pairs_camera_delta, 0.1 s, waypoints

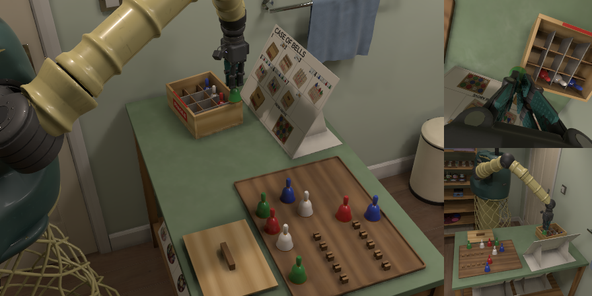R 41 -221 1777, 4 79 62, -46 -54 71, 8. Base. Camera 1125, -4 -78 -62

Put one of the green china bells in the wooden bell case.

position x=-22 y=-15 z=+33 rotation rx=+0.4 ry=-0.1 rz=-0.1 grip=-2 | base forward=+0 left=+0 turn_left=+0.0
